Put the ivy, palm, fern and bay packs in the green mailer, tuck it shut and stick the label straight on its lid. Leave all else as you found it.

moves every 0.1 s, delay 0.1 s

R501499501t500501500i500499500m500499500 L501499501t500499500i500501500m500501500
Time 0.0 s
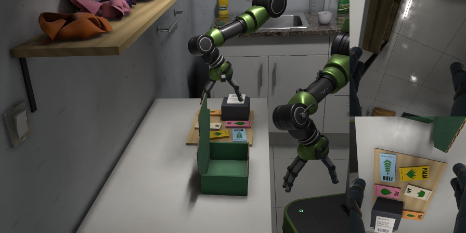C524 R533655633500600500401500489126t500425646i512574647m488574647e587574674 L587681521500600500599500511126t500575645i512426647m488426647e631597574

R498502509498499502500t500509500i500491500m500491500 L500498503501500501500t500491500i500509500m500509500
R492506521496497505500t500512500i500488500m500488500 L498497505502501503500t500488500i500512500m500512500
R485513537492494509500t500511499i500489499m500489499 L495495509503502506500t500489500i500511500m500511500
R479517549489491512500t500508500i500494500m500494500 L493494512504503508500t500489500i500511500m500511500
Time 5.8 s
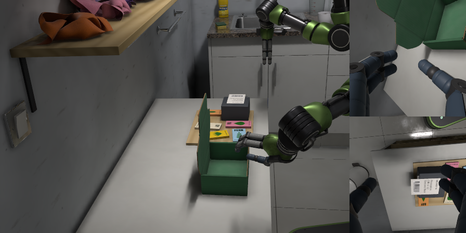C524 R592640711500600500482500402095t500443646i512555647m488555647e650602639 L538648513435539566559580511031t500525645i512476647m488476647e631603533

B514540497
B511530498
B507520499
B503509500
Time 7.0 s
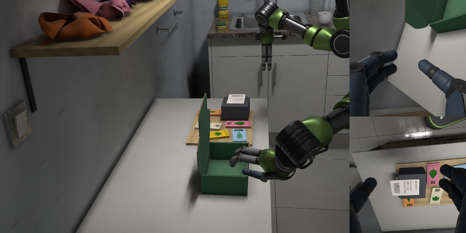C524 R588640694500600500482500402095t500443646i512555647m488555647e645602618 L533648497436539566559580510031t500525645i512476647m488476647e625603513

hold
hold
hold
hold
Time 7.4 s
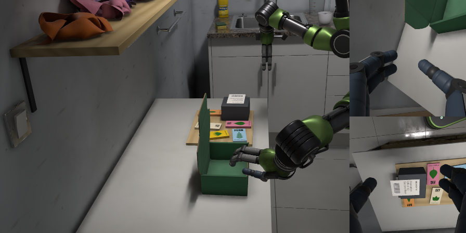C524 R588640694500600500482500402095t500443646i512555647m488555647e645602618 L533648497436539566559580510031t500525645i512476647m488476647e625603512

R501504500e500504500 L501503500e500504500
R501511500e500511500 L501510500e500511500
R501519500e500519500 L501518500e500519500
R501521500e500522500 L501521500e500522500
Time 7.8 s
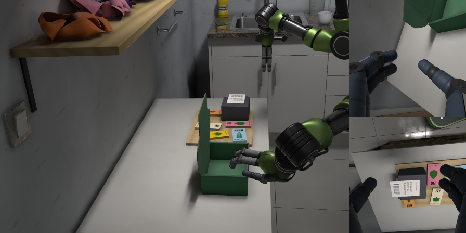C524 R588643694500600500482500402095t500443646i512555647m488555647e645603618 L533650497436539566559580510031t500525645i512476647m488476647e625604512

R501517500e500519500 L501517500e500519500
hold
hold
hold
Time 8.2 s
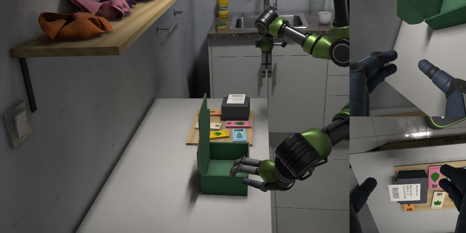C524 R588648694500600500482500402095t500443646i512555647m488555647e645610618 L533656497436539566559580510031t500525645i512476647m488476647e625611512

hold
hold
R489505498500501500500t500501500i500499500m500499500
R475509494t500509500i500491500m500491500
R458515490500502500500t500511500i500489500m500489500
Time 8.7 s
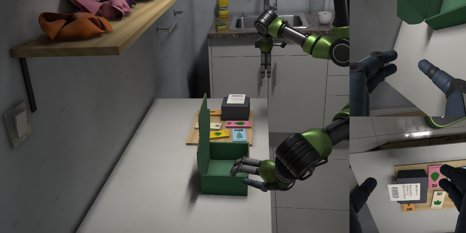C524 R586649694500600500481500402094t500444646i512555647m488555647e645610619 L533656497436539566559580510031t500525645i512476647m488476647e625611512

R448518488500503500500t500511500i500489500m500489500
R442521486500503500500t500504500i500498500m500498500
R441521486500503501500t500515498i500489499m500489499
R441521485500503501500t500503500i500497500m500497500
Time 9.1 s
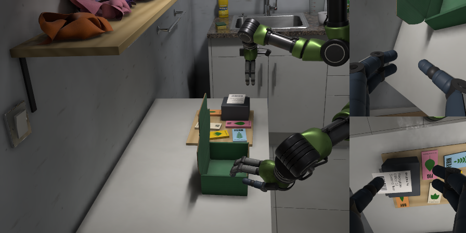C524 R568656688501600500478500402072t500455646i512544647m488544647e639612628 L533656497436539566559580510031t500525645i512476647m488476647e625611512

R441520485500503501500t500515498i500487499m500487499
R440521485500503501500t500496500i500502500m500502500
R440521485499503501500i500503500m500503500
R441521485499503501500t500492501
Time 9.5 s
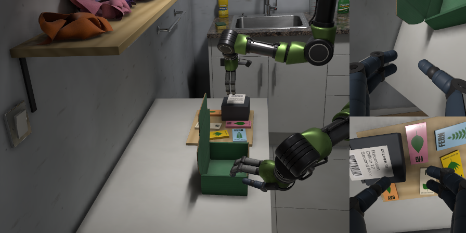C524 R546663682500600501474501403057t500463645i512537646m488537646e625613635 L533656497436539566559580510031t500525645i512476647m488476647e625611513

R442522485500503500500
R448530487500503500500
R457538489
R473541493
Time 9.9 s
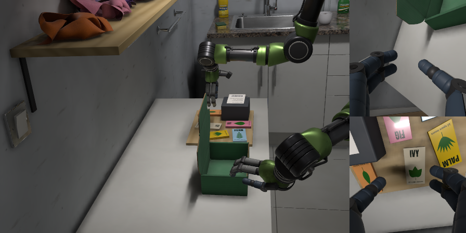C524 R526673676501600500470501404066t500458646i512541647m488541647e607610639 L533656497436539566559580510031t500525645i512476647m488476647e625611513

R487536496500501501500
R497524499
hold
hold
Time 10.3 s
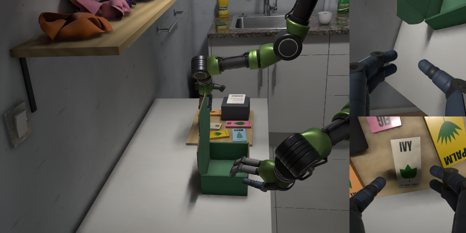C524 R521685674501600500469500405066t500458646i512541647m488541647e597607640 L533656497436539566559580510031t500525645i512476647m488476647e625611513

hold
hold
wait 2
R501510500
R501521500
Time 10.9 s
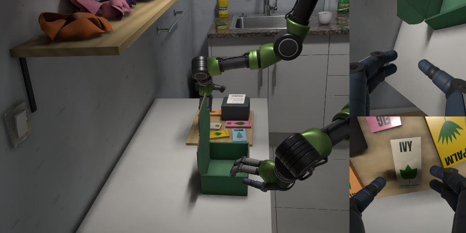C524 R521685674500600500469500405066t500458646i512541647m488541647e597607640 L533656497436539566559580510031t500525645i512476647m488476647e625611513

R501529500
R501530500
R501526500
R501520500t500504500i500496500m500496500
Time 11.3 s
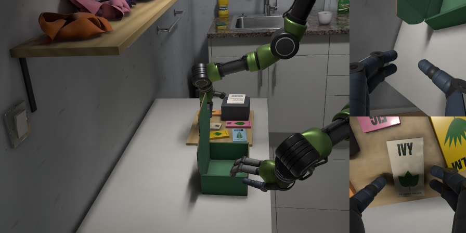C524 R521694674500600500469500405066t500458646i512541647m488541647e594605641 L533656497436539566559580510031t500525645i512476647m488476647e625611513

R501512500t500505500i500495500m500495500
Rt500505500i500495500m500495500
Rt500505500i500495500m500495500
Rt500505500i500495500m500495500
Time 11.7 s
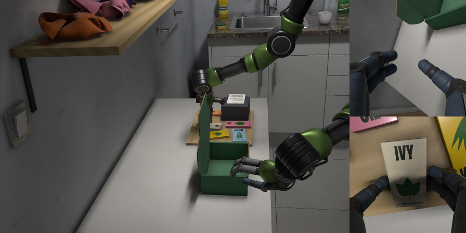C524 R521699674500600500470500405059t500462646i512538646m488538646e591604642 L533656497436539566559580510031t500525645i512476647m488476647e625611513

Rt500505500
R502500501t500505500i500495500m500495500
R502488501t500505500
R502472500500499500500t500501500i500499500m500499500
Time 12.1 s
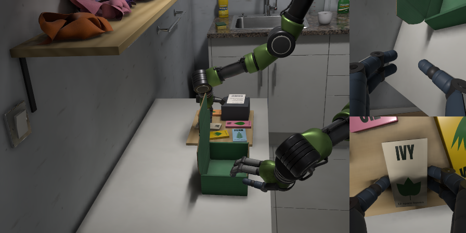C524 R521699674500600500469500405055t500465646i512536647m488536647e591604641 L533656497436539566559580510031t500525645i512476647m488476647e625611513

R502452499500496500500t500504499i500498500m500498500
R504442494500493500500t500508498i500495499m500495499
R512448478500487500500t500511498i500492499m500492499
R521462461500482500500t500510498
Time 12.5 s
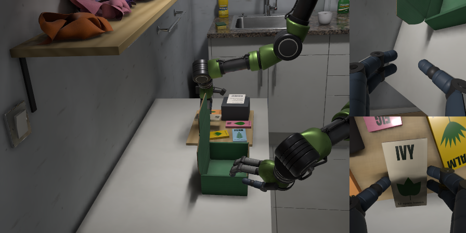C524 R521685674500600500473500404052t500466646i512536647m488536647e599607640 L533656497436539566559580510031t500525645i512476647m488476647e625611513

R528479447500477500500t500510498i500491499m500491499
R531491441500475500500
R531498438500474500500
R530501437499473500500
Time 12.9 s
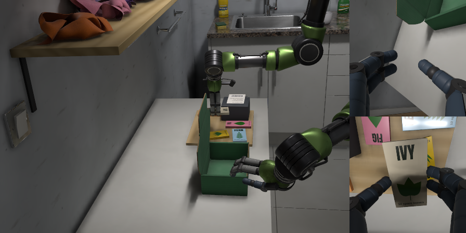C524 R530675658500600501498501400051t500467645i512535647m488535647e616612634 L533656497436539566559580510031t500525645i512476647m488476647e625611513

R525501436499472500500
R520501434499470499500
R512501433499469500500
R505501432499467500500
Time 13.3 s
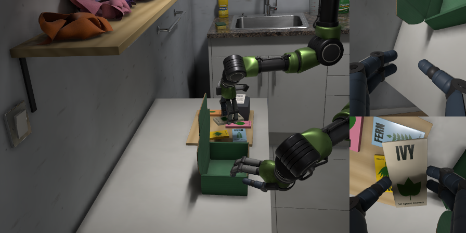C524 R540676636500600501532501405051t500467645i512535647m488535647e631613634 L533656497436539566559580510031t500525645i512476647m488476647e625611513

R498501432499466500500
R493501432499465500500
R489501433499465500500
R487501434499465500500
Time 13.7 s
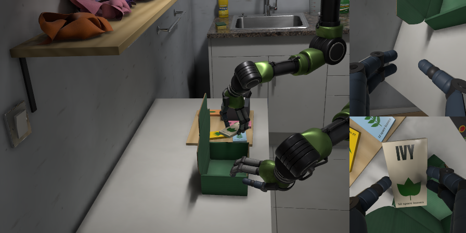C524 R542676612500600501567501426051t500467645i512535647m488535647e632613635 L533656497436539566559580510031t500525645i512476647m488476647e625611513

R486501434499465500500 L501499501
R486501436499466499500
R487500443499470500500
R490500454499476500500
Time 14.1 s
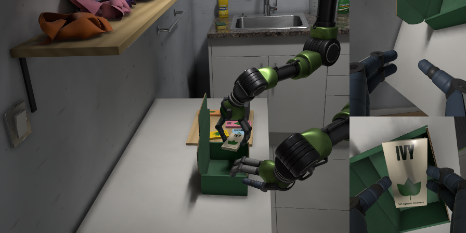C524 R538677588500600501592500460051t500467645i512535647m488535647e625612630 L533656497436539566559580510031t500525645i512476647m488476647e625611513

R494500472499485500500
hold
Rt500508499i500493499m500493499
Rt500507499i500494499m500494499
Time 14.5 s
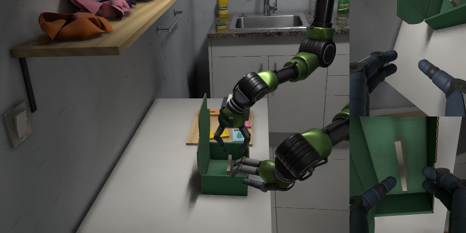C524 R536677576500600501598500482036t500475644i512528646m488528646e620612626 L533656497436539566559580510031t500525645i512476647m488476647e625611513

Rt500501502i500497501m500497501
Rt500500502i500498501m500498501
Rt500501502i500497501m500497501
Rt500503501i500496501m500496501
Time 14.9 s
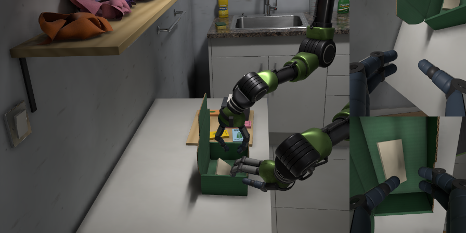C524 R536677576500600500598500482028t500479645i512524646m488524646e620612626 L533656497436539566559580510031t500525645i512476647m488476647e625611513

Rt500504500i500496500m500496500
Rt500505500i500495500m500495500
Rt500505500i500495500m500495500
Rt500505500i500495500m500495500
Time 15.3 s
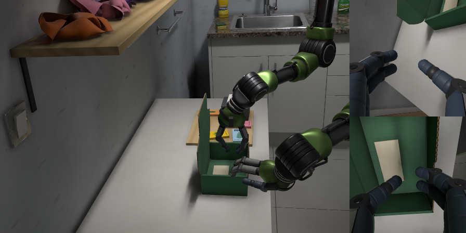C524 R536677576500600500598500482019t500483645i512519647m488519647e620612626 L533656497436539566559580510031t500525645i512476647m488476647e625611513

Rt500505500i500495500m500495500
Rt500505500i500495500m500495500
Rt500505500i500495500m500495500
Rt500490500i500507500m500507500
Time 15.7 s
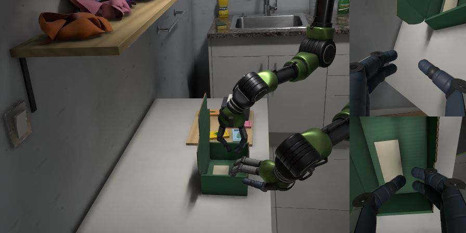C524 R536677576500600500598500482007t500489646i512513647m488513647e620612626 L533656497436539566559580510031t500525645i512476647m488476647e625611513

Rt500480500i500517500m500517500
Rt500473500i500524500m500524500
Rt500477500i500523500m500523500
hold
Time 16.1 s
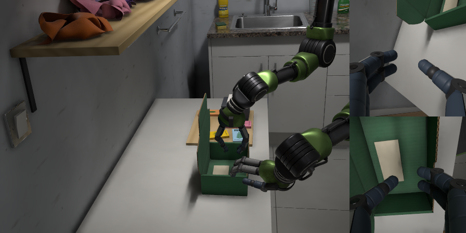C524 R536677576500600500598500482037t500473646i512526647m488526647e620612626 L533656497436539566559580510031t500525645i512476647m488476647e625611513

hold
hold
Rm500501500
hold
Rt500499500
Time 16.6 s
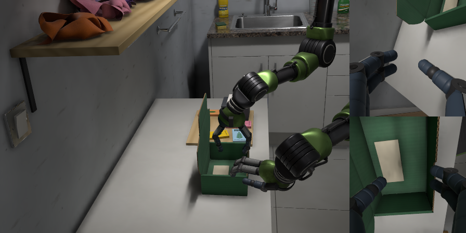C524 R536677576500600500598500482066t500458646i512541647m488541647e620612626 L533656497436539566559580510031t500525645i512476647m488476647e625611513

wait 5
R501499502
hold
hold
hold
R505499512500505500500
R509499525499512500500
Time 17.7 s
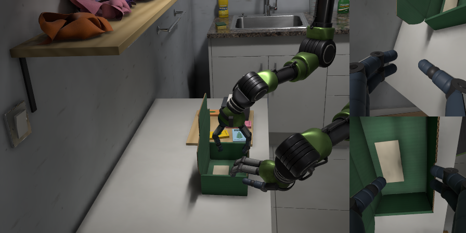C524 R536677576500600500598500482066t500458646i512541647m488541647e620612626 L533656497436539566559580510031t500525645i512476647m488476647e625611513

R514500542498520500500
R515500553498526501500
R512500560499529501500
R508500561500531501500
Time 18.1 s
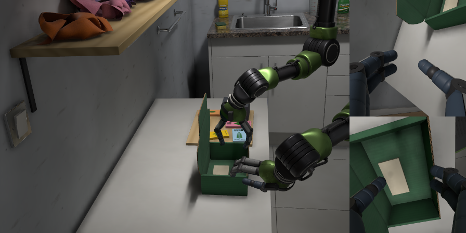C524 R539677588500600498592499462066t500458646i512541647m488541647e626613631 L533656497436539566559580510031t500525645i512476647m488476647e625611513

R502500562500531501500
R499502561501532500500
R494503561501532500500
R492506561502531500500
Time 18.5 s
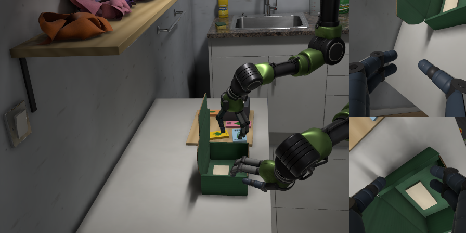C524 R539677610499600498571499430066t500458646i512541647m488541647e631613634 L533656497436539566559580510031t500525645i512476647m488476647e625611513

R488508561501530500500
R486510561501529499500
R483511560501528499500
R481512557502526499500
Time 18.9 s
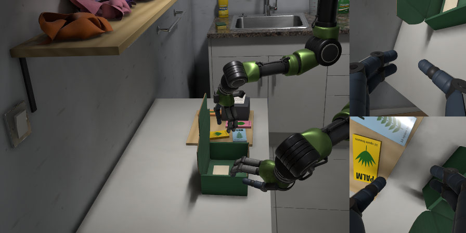C524 R534680631499600498541499409066t500458646i512541647m488541647e626613633 L533656497436539566559580510031t500525645i512476647m488476647e625611513

R483511549502522499500
R486509538501517499500
R493505523
hold
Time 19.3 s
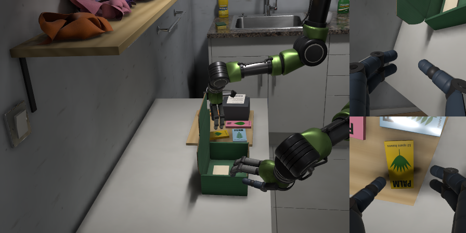C524 R527684649500600500513500401066t500458646i512541647m488541647e615612633 L533656497436539566559580510031t500525645i512476647m488476647e625611513

R500500502501501500500
hold
hold
R501510500
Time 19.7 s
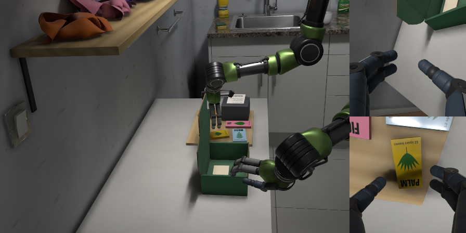C524 R526685651500600500509500400066t500458646i512541647m488541647e612611634 L533656497436539566559580510031t500525645i512476647m488476647e625611513

R501521500
R501529500
R501530500
R501526500
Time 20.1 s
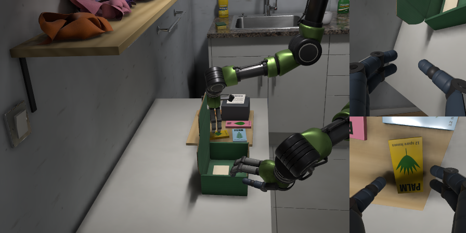C524 R526691651500600501509501400066t500458646i512541647m488541647e611611633 L533656497436539566559580510031t500525645i512476647m488476647e625611513

R501520500t500504500i500496500m500496500
R501512501t500505500i500495500m500495500
Ri500495500m500495500
Rt500505500i500495500m500495500
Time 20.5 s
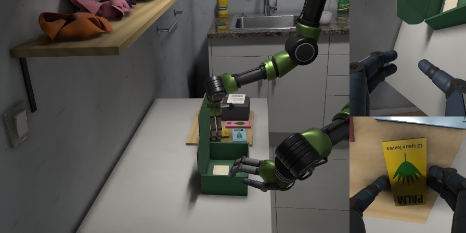C524 R526699651500600501509501400061t500461646i512539647m488539647e608610633 L533656497436539566559580510031t500525645i512476647m488476647e625611513

Rt500505500
Rt500505500i500495500m500495500
R501499501t500506500i500495500m500495500
R501489501t500501500
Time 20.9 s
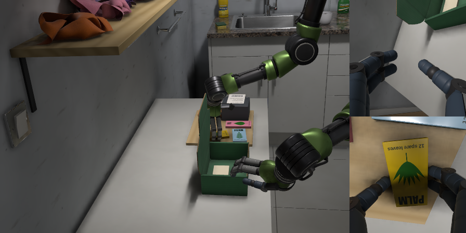C524 R526699651500600500509500400055t500466646i512538647m488538647e608610634 L533656497436539566559580510031t500525645i512476647m488476647e625611513

R501475501t500503499i500498500m500498500
R501457500t500508498i500497499m500497499
R504447497500499500500t500512497i500494499m500494499
R512448487500494500500i500493499m500493499
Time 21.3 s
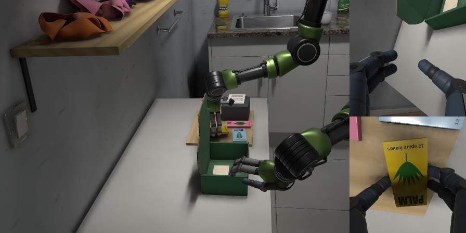C524 R526692652500600501509501400053t500467646i512536647m488537647e611611633 L533656497436539566559580510031t500525645i512476647m488476647e625611513

R523458475500490500500i500491499m500491499
R531474463500485500500
R535488455500481500500
R530498447499477499500
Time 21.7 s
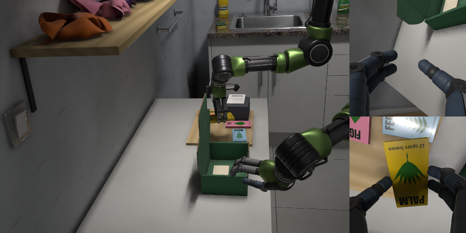C524 R533676644500600501519501402051t500469645i512536647m488536647e622612633 L533656497436539566559580510031t500525645i512476647m488476647e625611513

R521501442499474499500
R510501440499471500500
R501502439499469500500
R495501438499468500500
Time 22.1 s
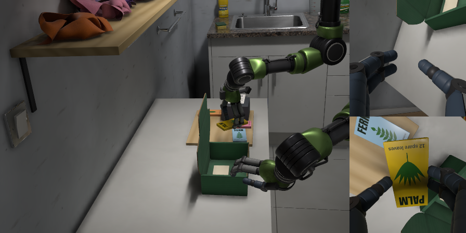C524 R542675625500600501548501412051t500469645i512536647m488536647e633613634 L533656497436539566559580510031t500525645i512476647m488476647e625611513

R490501438499468500500
R488501439499468500500
R487501440499468500500
R486500440499468500500
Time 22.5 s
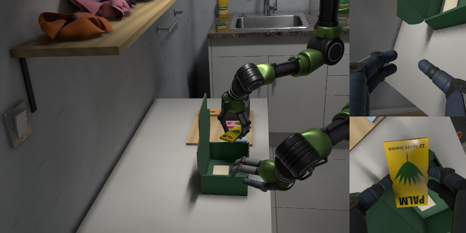C524 R540676603500600501578501438051t500469645i512536647m488536647e629613633 L533656497436539566559580510031t500525645i512476647m488476647e625611513

R487500442499469500500
R489500450499473500500
R492500461499479500500
R495500477499488500500
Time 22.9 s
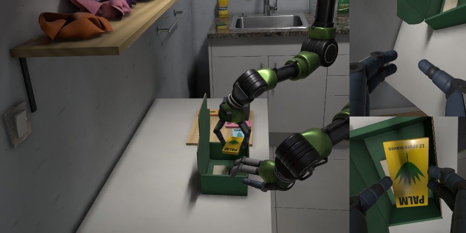C524 R536676582500600501596500471051t500469645i512536647m488536647e622612628 L533656497436539566559580510031t500525645i512476647m488476647e625611513

R498500490
hold
hold
hold
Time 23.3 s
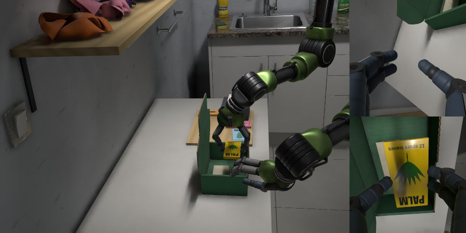C524 R535677576500600500598500481051t500469645i512536647m488536647e620612626 L533656497436539566559580510031t500525645i512476647m488476647e625611513

R491507502
R483515502
R482527502
R489535501
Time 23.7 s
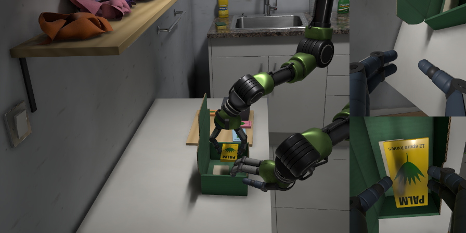C524 R532680576500600500598500481051t500469645i512536647m488536647e618612625 L533656497436539566559580510031t500525645i512476647m488476647e625611513

R496540501
R500538501
R501531501
R501522501t500507499i500493499m500493499
